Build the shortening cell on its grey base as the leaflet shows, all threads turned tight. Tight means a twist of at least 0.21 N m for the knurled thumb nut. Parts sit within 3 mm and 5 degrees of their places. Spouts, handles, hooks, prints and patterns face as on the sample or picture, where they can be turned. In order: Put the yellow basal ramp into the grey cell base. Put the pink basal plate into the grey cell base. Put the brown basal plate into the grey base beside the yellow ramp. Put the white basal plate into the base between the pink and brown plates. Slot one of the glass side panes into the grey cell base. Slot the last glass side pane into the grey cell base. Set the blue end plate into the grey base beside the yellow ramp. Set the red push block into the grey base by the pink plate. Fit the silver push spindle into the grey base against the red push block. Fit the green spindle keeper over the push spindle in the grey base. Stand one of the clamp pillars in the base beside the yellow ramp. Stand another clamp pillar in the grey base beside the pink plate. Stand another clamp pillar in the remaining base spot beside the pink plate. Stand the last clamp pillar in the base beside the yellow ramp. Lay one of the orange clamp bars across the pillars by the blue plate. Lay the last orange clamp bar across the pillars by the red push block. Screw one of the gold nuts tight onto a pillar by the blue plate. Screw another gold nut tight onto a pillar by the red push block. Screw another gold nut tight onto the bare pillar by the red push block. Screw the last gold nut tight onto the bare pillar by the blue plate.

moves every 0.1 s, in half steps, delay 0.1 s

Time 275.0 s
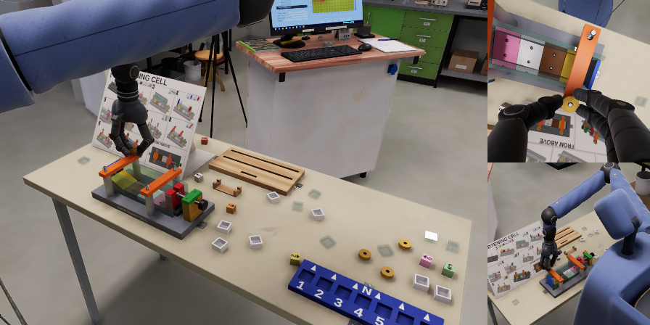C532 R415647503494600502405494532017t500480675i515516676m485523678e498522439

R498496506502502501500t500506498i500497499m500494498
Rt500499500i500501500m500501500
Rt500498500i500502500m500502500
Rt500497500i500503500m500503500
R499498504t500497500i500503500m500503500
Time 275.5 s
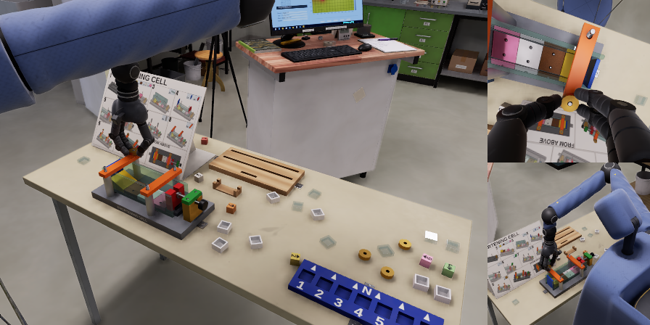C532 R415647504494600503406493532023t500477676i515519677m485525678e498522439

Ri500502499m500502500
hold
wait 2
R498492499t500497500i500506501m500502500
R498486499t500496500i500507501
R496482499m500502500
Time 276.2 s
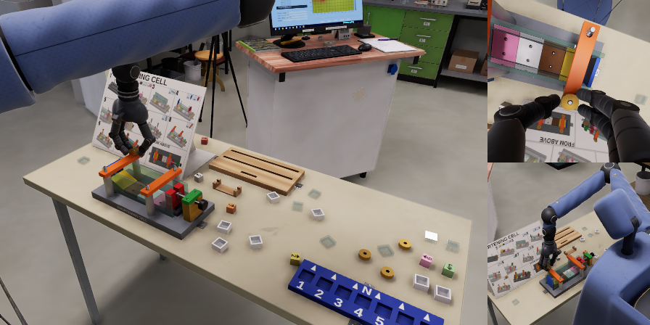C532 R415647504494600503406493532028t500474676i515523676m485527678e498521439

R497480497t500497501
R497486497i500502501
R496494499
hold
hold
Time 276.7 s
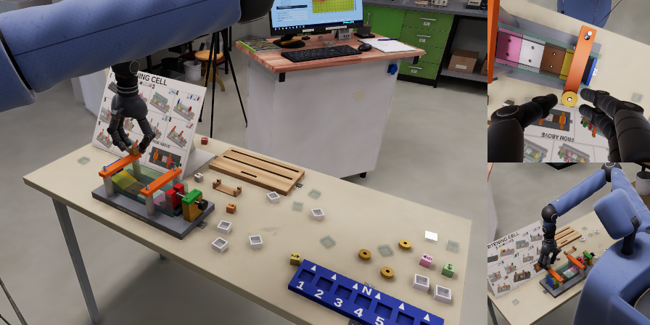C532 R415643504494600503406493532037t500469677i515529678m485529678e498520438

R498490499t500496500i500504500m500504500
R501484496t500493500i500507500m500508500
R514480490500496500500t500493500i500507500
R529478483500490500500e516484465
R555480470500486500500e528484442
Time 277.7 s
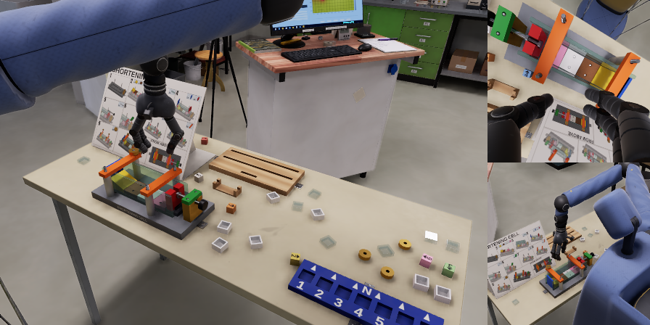C532 R440638492494600501401494511053t500462677i515537678m485537678e510516413

R612494443499472497500e530506394
R615494442499470497500e525510395
R612496443499470497500e519508401
R615498442499472496500e513508405
R612496445499472496500e511512413
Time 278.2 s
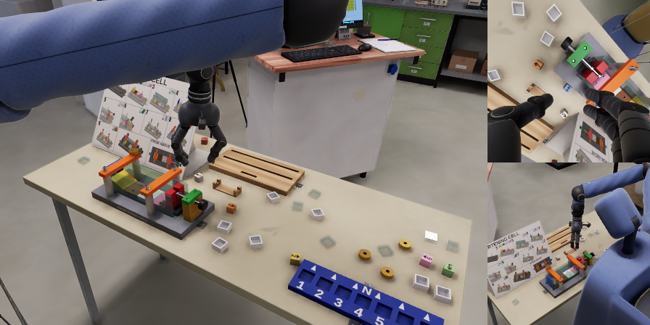C532 R472638476494600499402494483053t500462677i515537678m485537678e518517383

R607496446499472496500e508514420
R605496447499474496500e506516428
R602498448499474497500e502512431
R604498449499474497500e500510437
R609500446499474496500e500516445
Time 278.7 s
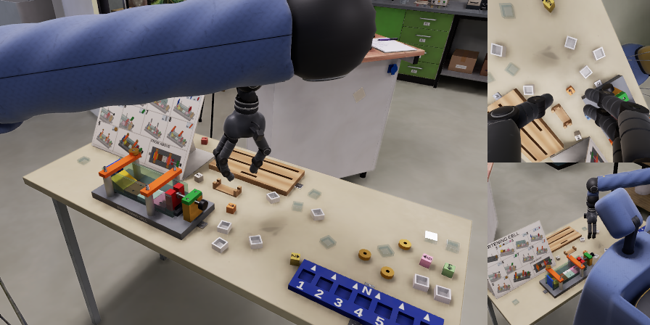C532 R503638461495600498409495458053t500462677i515537678m485537678e520520360

R611500447501472496500e498516449
R614504444501470496500e497516453
R612506443499472496500e498516463
R612508443499472496500e498514474
R614510446499472496500e499512478
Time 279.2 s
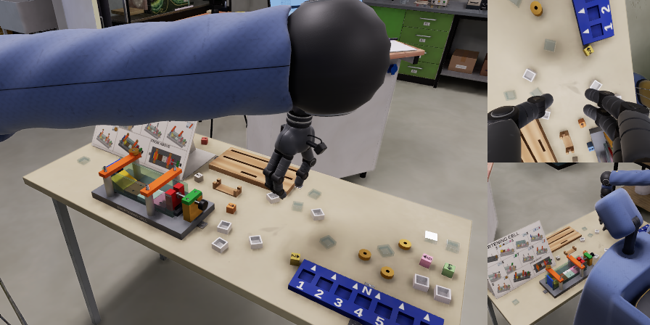C532 R535639446496600498424495436053t500462677i515537678m485537678e520524345

R614516444499472496500e500514487
R614524446501472496500e501514496
R609530448501472496500e502512505
R599544451500474494500e504512514
R584556459500478494500
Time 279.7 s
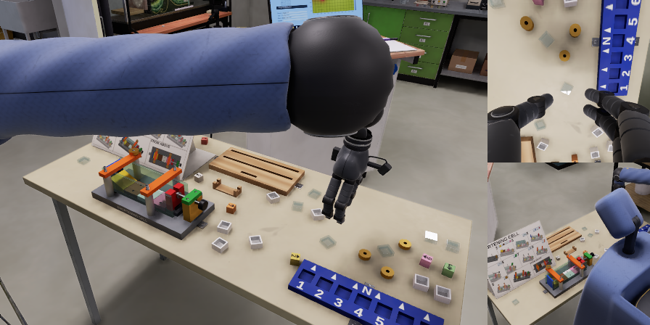C532 R567646430497600497444496417053t500462677i515537678m485537678e519527341

R561560470499484496500e507534523
R540556482501490496500e507546522
R519542494e505534516
R503524499e503524510
R496508501
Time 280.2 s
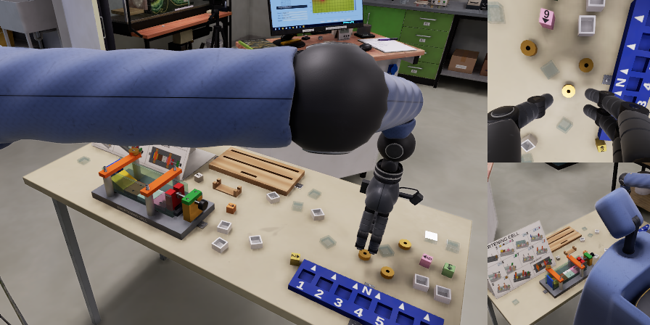C532 R583662423498600497455497411053t500462677i515537678m485537678e521535344

hold
R497496501
hold
hold
hold
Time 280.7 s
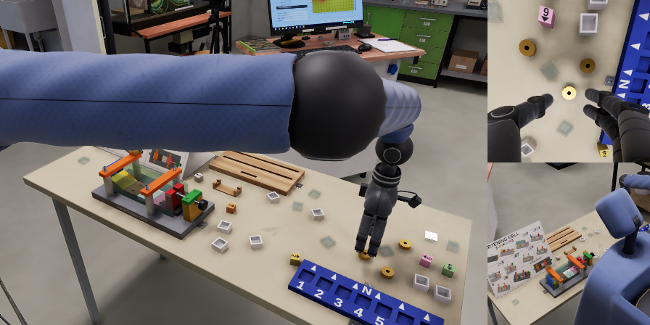C532 R582663423499600497455497411053t500462677i515537678m485537678e521536344

hold
R496494501
hold
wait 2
R498514499500498500500t500509500i500491500m500491500
R496532499t500513500i500488500m500488500
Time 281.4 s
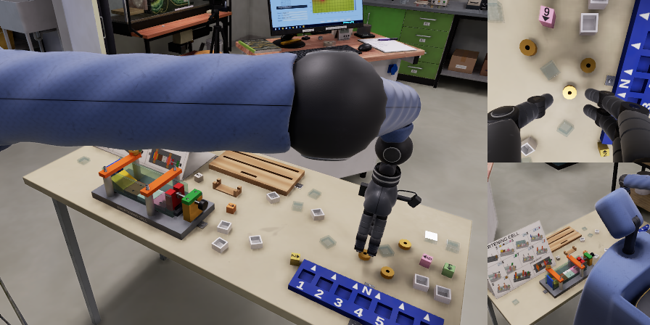C532 R582663423500600497455498411053t500462677i515537678m485537678e521536344

R496540499t500513500i500488500m500488500
R496538499t500512500i500488500m500488500e503532516
R498532499t500504499i500497499m500497499
R497524497t500503500i500497500m500497500
R496508499t500503499i500498499m500498499
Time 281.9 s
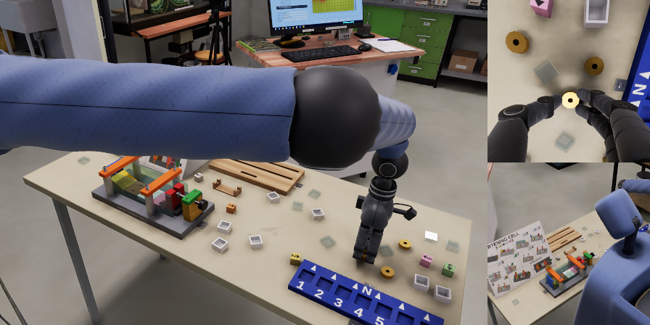C532 R582674423499600497456497410022t500478677i515522678m485522678e521541346

Rt500507498i500493498m500493498
Rt500512496i500490497m500490497
Rt500513495i500490497m500490497
hold
hold
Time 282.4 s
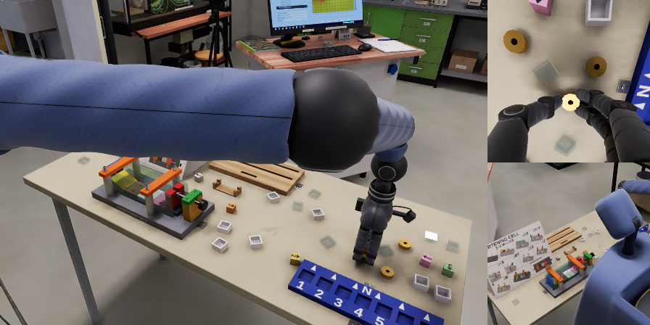C532 R582675423500600498456498410019t500479676i515520677m485521678e521542346

R495490496t500512496
R495474496498498499500
R489446502498496499500
R478418507500492500500
R461402514500482500500
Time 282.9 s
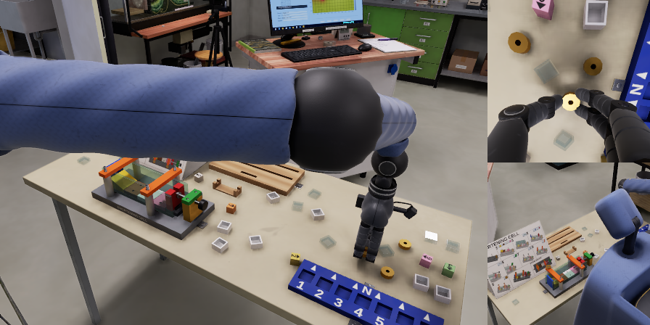C532 R582670423500600497457497410019t500479676i515520678m485521678e521540344

R444396523499472502500
R423404533499462502500e498470495
R407418542500452500500
R395436547497446501500
R386450550497442501500
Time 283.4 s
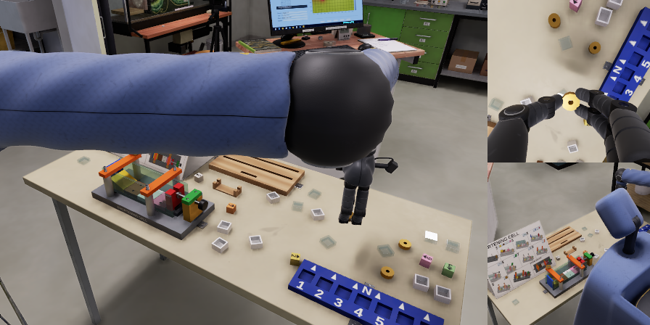C532 R565645431501600498485498401019t500480676i515520678m485521678e519533337

R383462553499440502500
R378470553499440502500e503480528
R379478552499440502500
R381484550499440502500
R385492547499442504500
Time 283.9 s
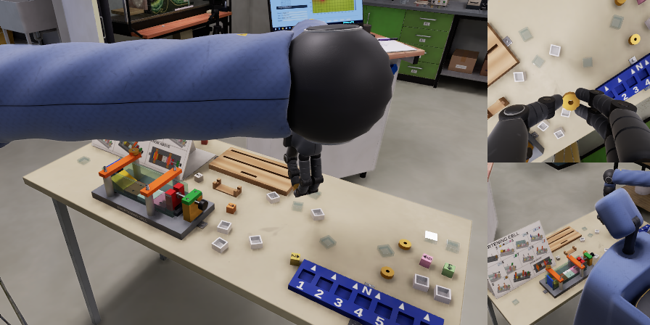C532 R535636445503600498540497408019t500480676i515520678m485521678e520529341

R393494546499446504500e505484548
R393496546499446502500e503478552
R390496549501444503500e502484562
R385498552501442503500e499476570
R381500552499440502500e494456585
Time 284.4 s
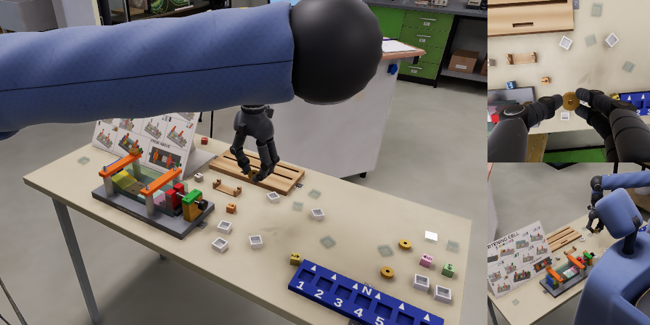C532 R505635458503600499581497441019t500480676i515520678m485521678e521524356

R378498553499440502500e490456592
R378498553499438502500e489474594
R376500553499438502500e488484597
R381502550499440502500e483484600
R391504547501444503500e478486594
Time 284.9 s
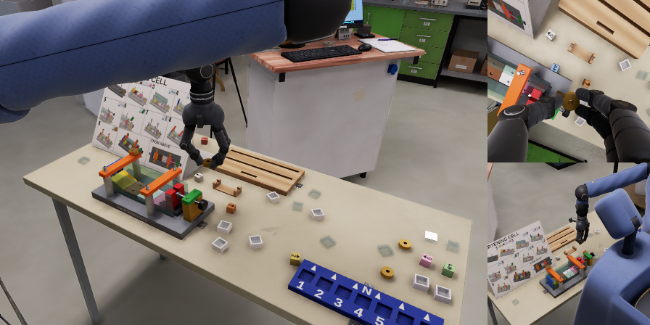C532 R473635472504600499600496496019t500480676i515520678m485521678e517513383

R404506541501452503500
R429510529501466503500
R454514518499476502500
R478514509
R490510503502496501500
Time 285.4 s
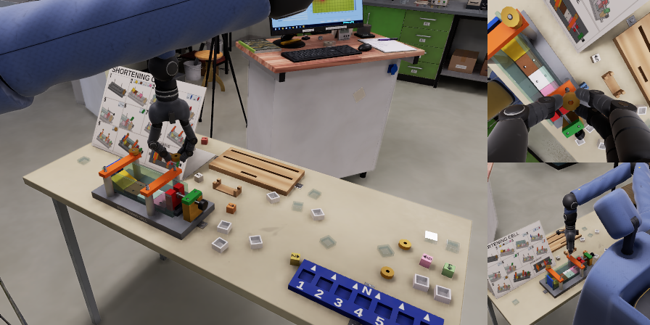C532 R451638482503600500594498535019t500480676i515520678m485521678e512511405

hold
R496498499
hold
hold
R496504501
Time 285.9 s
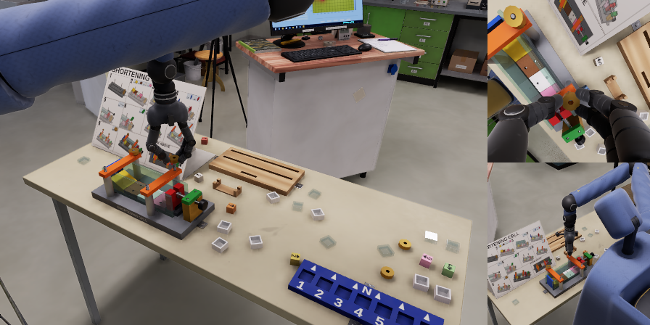C532 R450640483502600501593498537019t500480676i515520678m485521678e512512406

R494510500498502499500
R496510499
R496508499
R496506499
R498506499
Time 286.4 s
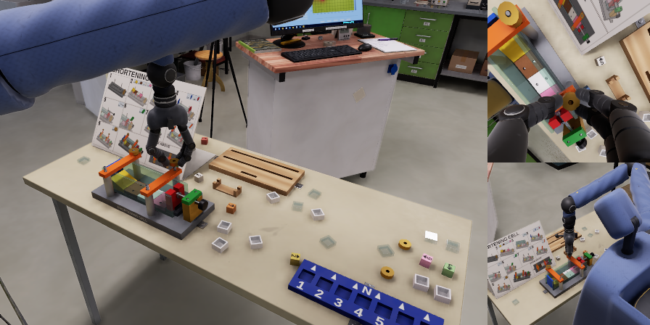C532 R449643483502600500593498536019t500480676i515520678m485521678e512514408

hold
hold
hold
R496502499
R496508499
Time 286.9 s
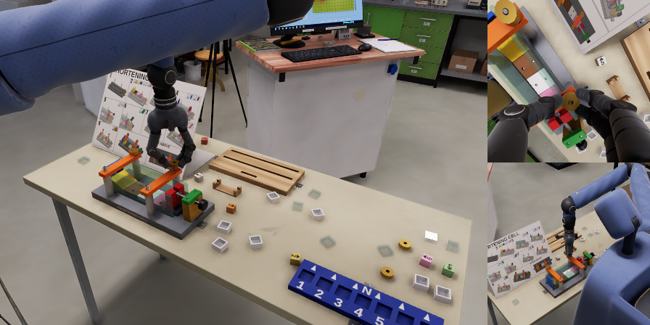C532 R450644483502600500593498536019t500480676i515520678m485521678e512514408

R496508499
R498504499501504498500t500511496m500489496
R497500501501526498500e499502502
R497500501500552500500
R497500503499574502500
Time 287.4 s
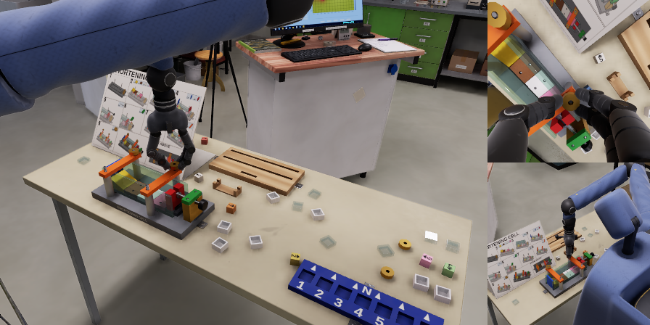C532 R450646483503600500597497523018t500480676i515520677m485521678e511515409

R497500503500590500500e504516499
R499500504500596500500
R499500502500596500500e503514497
R499500502500596500500
R499500502500598500500
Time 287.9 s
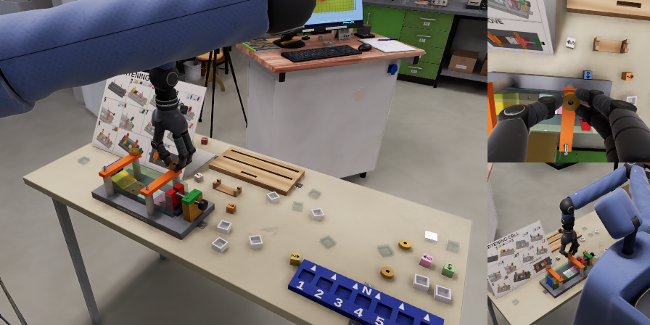C532 R450646484502600498581497442018t500480676i515520677m485521677e512518409

R500500500500596500500e508520488
R500500500500596500500
R500500500500598500500e506514487
R501500498500596500500
R501500498500596500500
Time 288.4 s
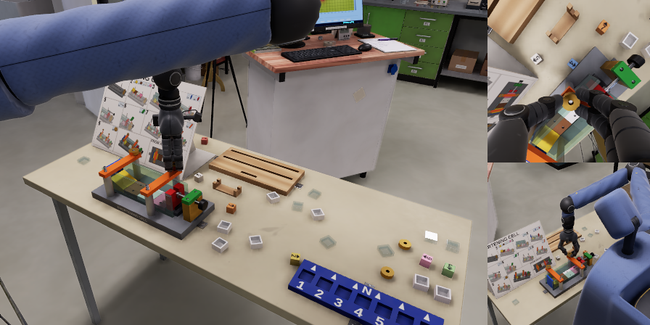C532 R451646484500600497504497400018t500480676i515520677m485521677e513522407

R501500498500596500500e507520486
R499500497500598500500
R499500497500596500500e508516484
R499498497500596500500
R497498497500598500500e505512487
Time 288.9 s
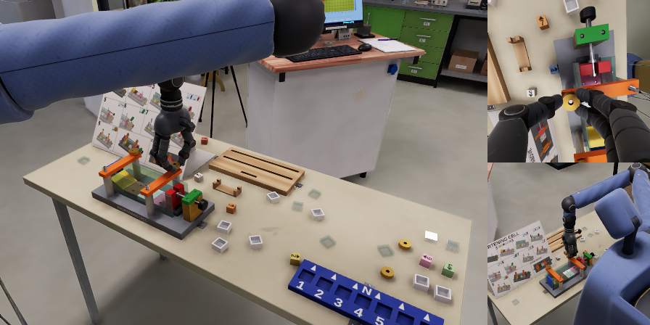C532 R451646483498600499424498435018t500480676i515520677m485521677e515526404

R497500497500596500500
R497498497500596500500
R497498497500594500500e507516486
R495500496500590500500
R495498496500592500500e503510492
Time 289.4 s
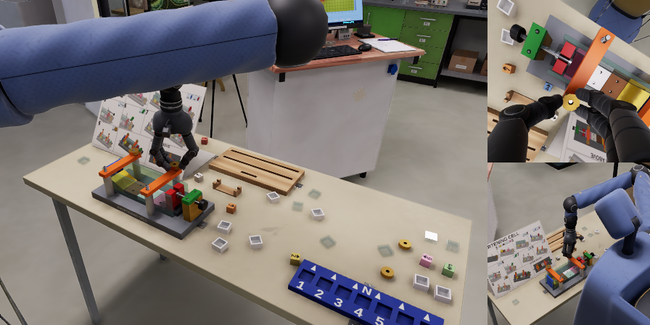C532 R451646483498600501402498520018t500480676i515520677m485521677e516529401

R495498496500592500500
R494498498500590500500e501510496
R494498498500590500500
R494498498500590500500e500508500
R494498500500592500500
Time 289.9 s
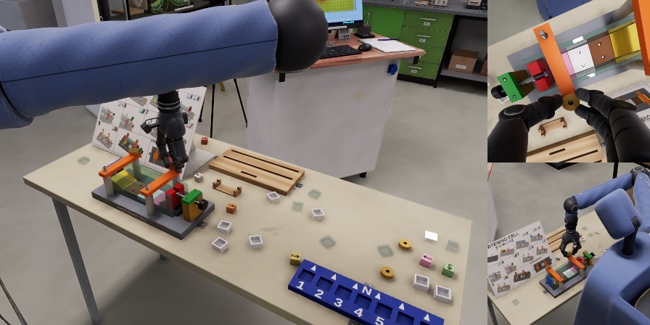C532 R451646482500600502444498583018t500479676i515520677m485521677e517531401

R494498500500590500500
R494498500500590500500e499502504
R494498500501588498500e497486508
R494498500501584498500
R496498501500574500500
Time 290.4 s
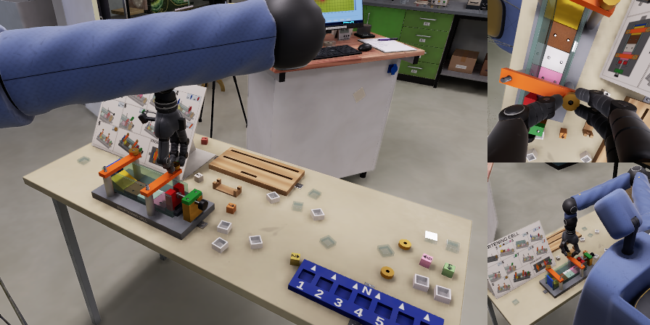C532 R450646482503600501535498594018t500479676i515520677m485521677e516530403

R496498501500546500500
R496498499500518500500
R498498499
hold
Rt500510497i500493498m500491498
R496498499503498499500t500504499i500497499m500496499e499496497
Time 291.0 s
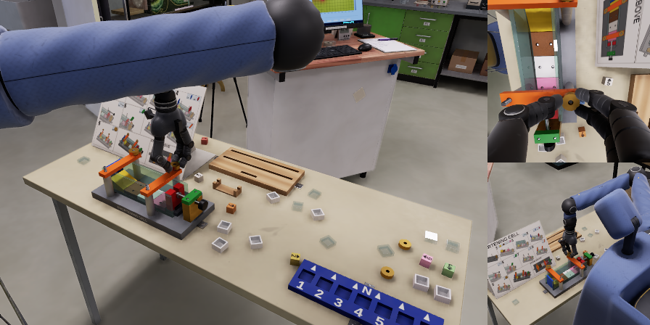C532 R450646482503600501560498580018t500479676i515520677m485521677e516532404

R496496501503494499500t500499500i500501500m500501500e499484497
R496496499501476498500t500498500i500502500m500502500e499466497
R496494499501456498500t500497500i500503500m500503500e494448500
R496492499500434500500t500496500i500504500m500504500e496456492
R499492497500418500500e501480484
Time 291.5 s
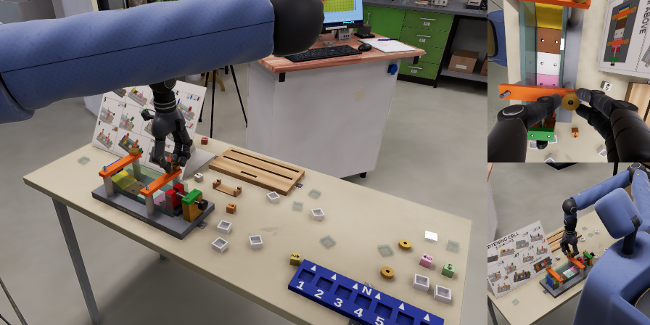C532 R450646482503600502544497590024t500477676i515522678m485524678e514524405

R501496496500412500500e504494482
R503496499500408500500t500498500
R500496500500408500500i500501500e505498485
R500498500500410500500i500501500
R500498500500406500500t500499500i500501500e501494492
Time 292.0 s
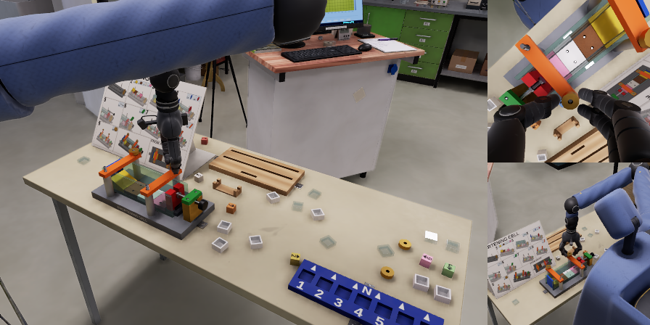C532 R450645482500600503463497593031t500473676i515526678m485527678e515520402

R500498500500408500500
R499496502500412500500i500501500
R499496502500412500500
R499496502501410498500
R499498504501408498500
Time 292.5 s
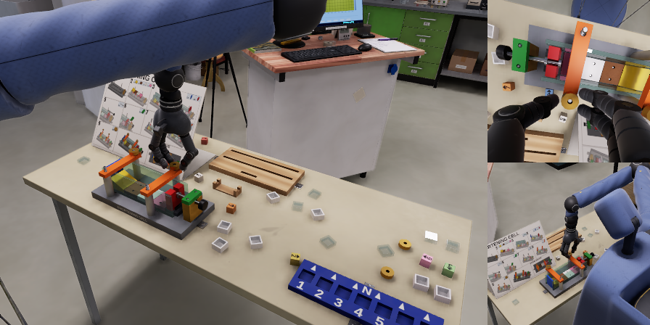C532 R451645482497600502405497532032t500472677i515527678m485527678e514518402

R497498503500406500500
R495498502500406500500e494490511
R495496502500404500500
R495496502500404500500
R497498501501404498500e493486514
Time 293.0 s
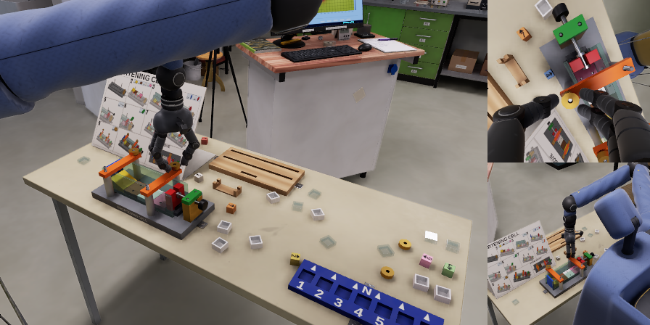C532 R451645483497600499416496446032t500472677i515527678m485527678e513516405

R497498501501406498500
R495496502500404500500e490484516
R494498500500404500500
R494496500500404500500
R494496500500406500500e491484514
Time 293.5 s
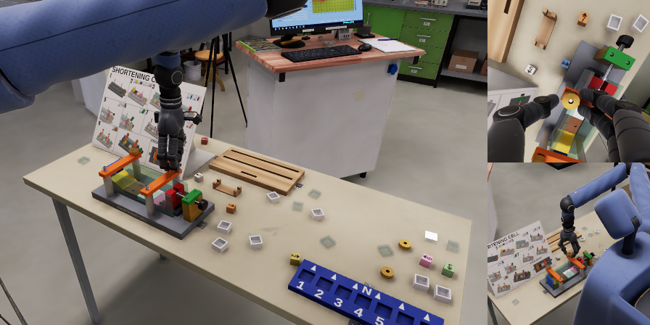C532 R451645484499600496492496400032t500472677i515527678m485527678e510511410

R494498500501406498500
R492498499501402498500e492484510
R492498497500404500500e494486504
R495496496500404500500e495486502
R495496496500404500500
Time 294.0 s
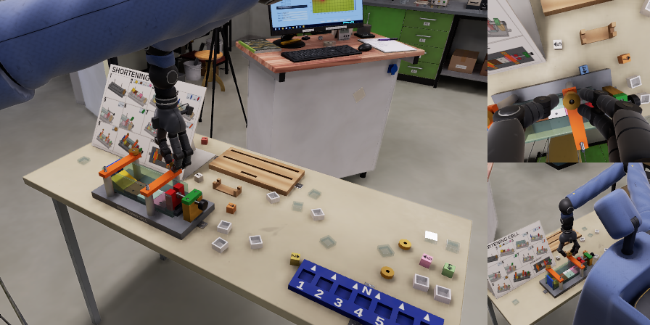C532 R450645484503600496574496433032t500472677i515527678m485527678e507506414

R495498496500404500500
R495498496500406500500e500490494
R498498495500406500500
R497498497500408500500e506508489
R498500495500414500500e515526482
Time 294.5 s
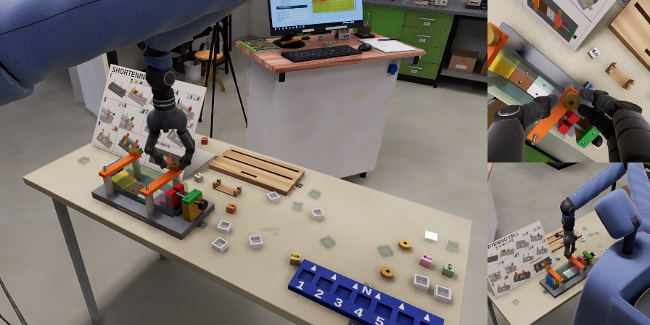C532 R449645483504600499598496518032t500472677i515527678m485527678e506503414

R498502495500432500500
R498500499500466500500
hold
R496498501500500500500
hold
